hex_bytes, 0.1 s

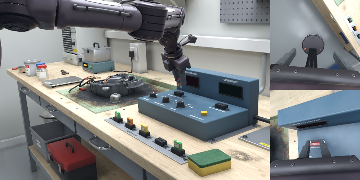R 161 280 1214, 23 87 43, 51 27 -81, 28. L -395 32 1058, 0 100 0, 97 0 -22, 110. Camera 1312, -1 25 97, 100 6 0

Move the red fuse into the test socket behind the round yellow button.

8288EA7B97DA8037EDDC1804808801800800800000
